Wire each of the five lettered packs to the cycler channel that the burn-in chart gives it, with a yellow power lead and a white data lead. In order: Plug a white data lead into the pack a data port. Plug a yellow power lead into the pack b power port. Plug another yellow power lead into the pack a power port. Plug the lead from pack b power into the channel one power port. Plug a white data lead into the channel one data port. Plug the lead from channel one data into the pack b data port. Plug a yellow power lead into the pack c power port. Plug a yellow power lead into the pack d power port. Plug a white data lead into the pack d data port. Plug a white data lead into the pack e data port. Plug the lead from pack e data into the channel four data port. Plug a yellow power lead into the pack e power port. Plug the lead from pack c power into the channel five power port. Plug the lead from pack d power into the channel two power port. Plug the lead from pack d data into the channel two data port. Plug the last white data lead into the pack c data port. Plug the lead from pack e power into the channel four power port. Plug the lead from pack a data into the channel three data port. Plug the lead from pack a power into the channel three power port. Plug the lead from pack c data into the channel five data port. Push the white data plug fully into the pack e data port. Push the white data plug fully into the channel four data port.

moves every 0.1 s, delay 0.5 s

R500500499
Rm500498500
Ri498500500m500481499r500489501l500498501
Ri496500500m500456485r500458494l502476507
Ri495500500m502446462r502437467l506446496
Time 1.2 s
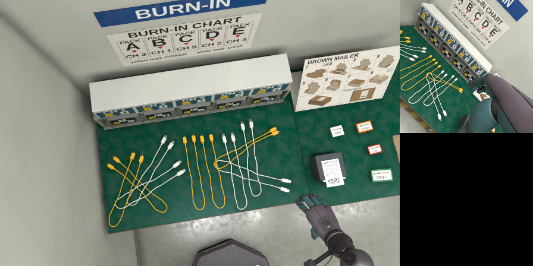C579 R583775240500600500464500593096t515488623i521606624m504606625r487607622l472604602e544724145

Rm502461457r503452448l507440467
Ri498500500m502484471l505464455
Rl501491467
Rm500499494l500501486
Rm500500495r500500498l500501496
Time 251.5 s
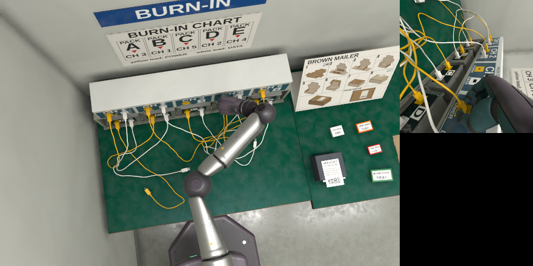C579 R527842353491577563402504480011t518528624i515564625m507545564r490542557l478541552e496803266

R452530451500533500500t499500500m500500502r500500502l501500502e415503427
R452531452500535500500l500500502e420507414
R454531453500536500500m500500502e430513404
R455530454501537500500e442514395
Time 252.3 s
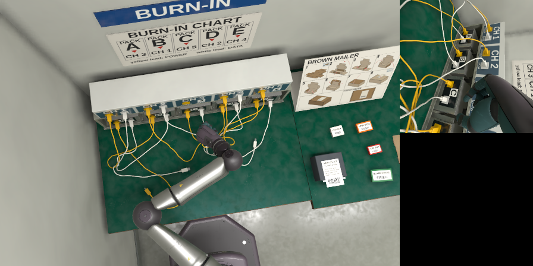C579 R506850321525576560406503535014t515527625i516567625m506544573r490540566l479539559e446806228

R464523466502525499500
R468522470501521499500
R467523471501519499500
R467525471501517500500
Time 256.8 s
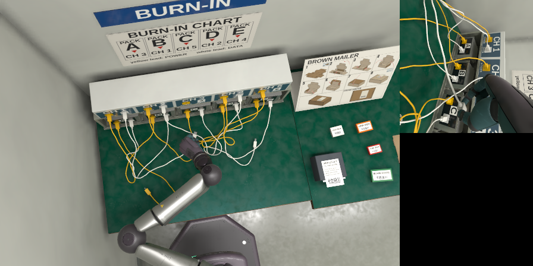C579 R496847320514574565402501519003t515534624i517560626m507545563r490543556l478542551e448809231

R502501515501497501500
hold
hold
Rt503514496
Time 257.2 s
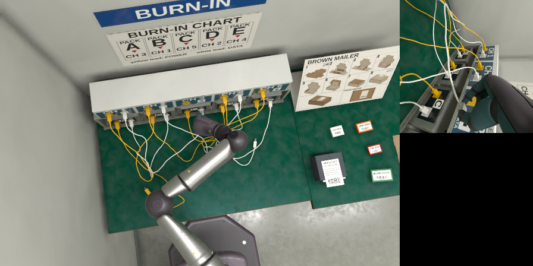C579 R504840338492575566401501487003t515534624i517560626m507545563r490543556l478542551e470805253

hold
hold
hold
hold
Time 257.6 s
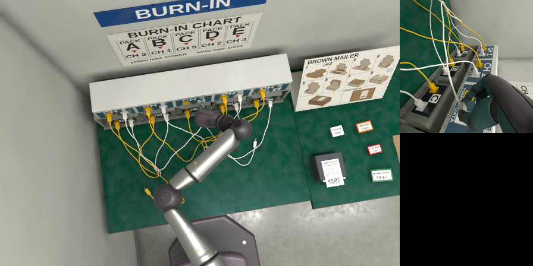C579 R504841342489574566401500484003t515534624i517560626m507545563r490543556l478542551e473805255

hold
hold
hold
hold
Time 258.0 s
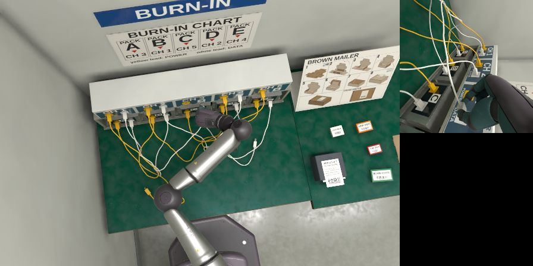C579 R504841342489574566401500484003t516534624i517560626m507545563r490543556l478542551e473805255

hold
R501502502500499500500
R501504504500498501500
R501506505500497501500
R501505505500497501500
R500503505
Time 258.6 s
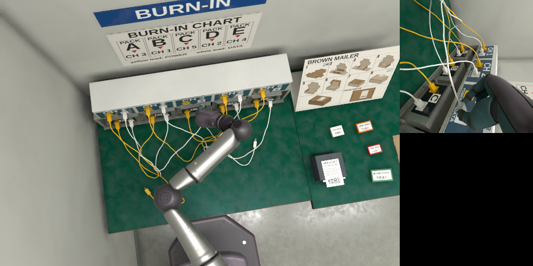C579 R504841342490574566401500484003t517534624i517560626m507545563r490543556l478542551e473805255

R500501506
R500500506
R500500507
R500499507
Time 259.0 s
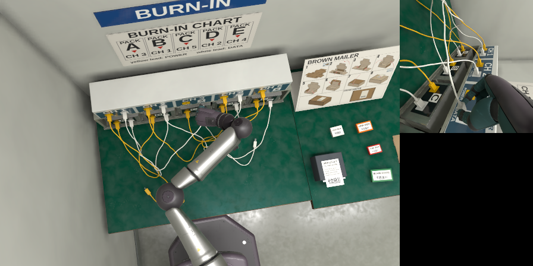C579 R504843344487574566402500481003t517534624i517560626m507545563r490543556l478542551e475805257

R500499506
R500499505
Rt499513495i501485494
hold
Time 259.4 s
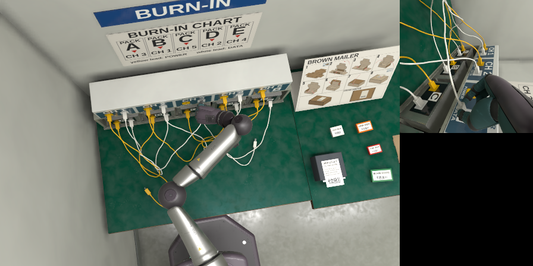C579 R503843347486574565402499480003t517534624i517560626m507545563r490543556l478542551e477805258

hold
hold
R502500501501497498500t500517494i503482493
R503500502501496496500t501527489i505473487m500499501r500500501l501500501
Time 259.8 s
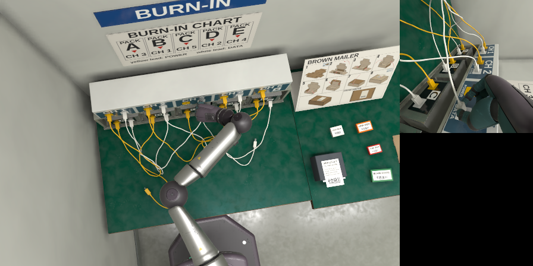C579 R503843348486574565402499480003t518535624i516560625m507545563r490543556l478542551e478805258

R502500504501496496500t502530487i506470485m500499500
R501500505
R501500507501499499500t501529487r500500499l500500499
R501500508
R500500510
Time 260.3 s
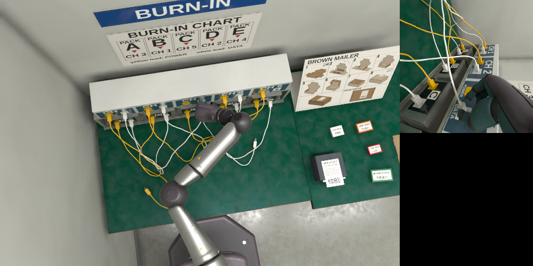C579 R503843348486574565402501479003t517534624i516559625m507545563r490543556l478542551e479805259

R500500510
hold
R501500507t501529486m500501500
hold
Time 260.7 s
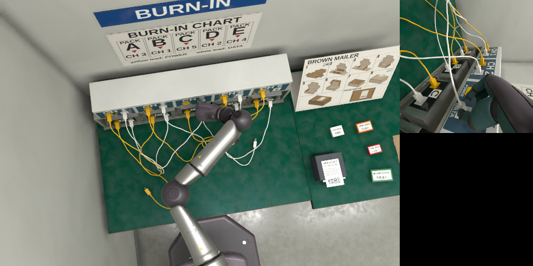C579 R503843349486575565403503476002t517535624i516560625m507544563r490543556l478542551e480805259

hold
R501501506
hold
Re502488502
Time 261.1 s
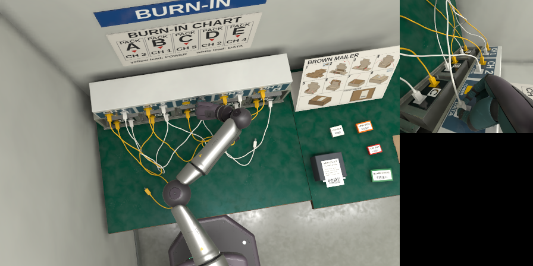C579 R503843350486575565403504475001t519536623i516560625m507545563r490543556l478542551e481805260

hold
Re505464501
Re506457500
Re510452500
Re513457499
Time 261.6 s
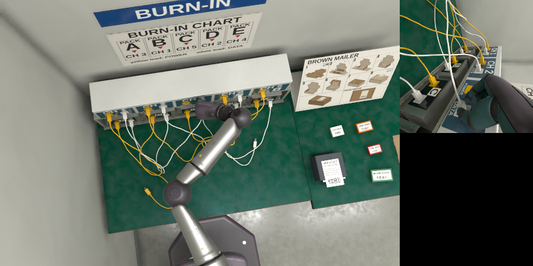C579 R503843350486575565403504475001t519537623i516561625m507545563r490543556l478542551e481804260

Re516460499
Re519463499
Re522465499
Re524467499
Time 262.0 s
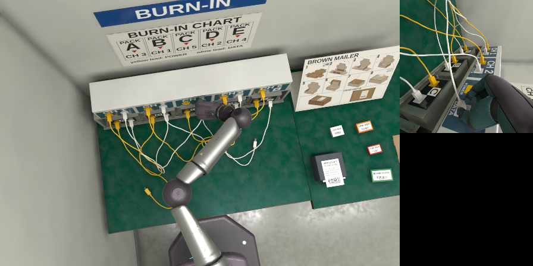C579 R503843351486574565403503475001t519537623i516561625m507545563r490543556l478542551e482791260

Re526469498
Re528472498
Re530475498
Re532477498
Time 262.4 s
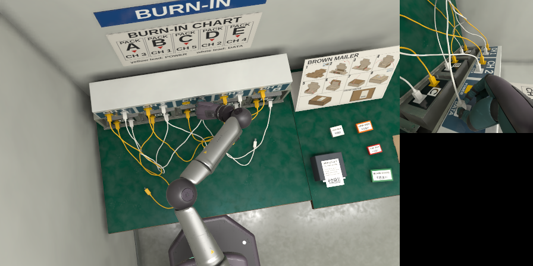C579 R503843350486574565403503475001t519537623i516561625m507545563r490543556l478542551e488777259

R501500504t499515495i502483494e527482498
R501499501500500500500t499500500i500499500e516489498
R500499500t500498500i500502500
R500499499t500496500i501503500
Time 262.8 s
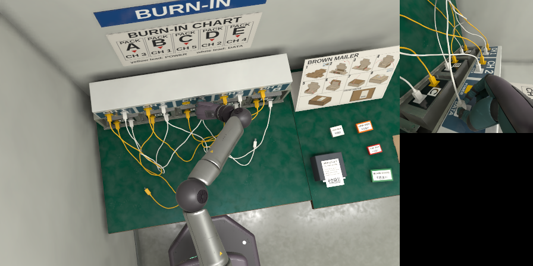C579 R503843350486574565403504475001t519537623i516561625m507545563r490543556l478542551e497766258

R501495493t499494500i500504499m500500502r500499502l500499501
R504488484501500501500t497493501i500504500m500498506r500497503l501498505
R502483472499505501500t497495501i499502500m500498507r500498506l500499504
R497483459496513501500t497497501m500499507r500499504l501498504
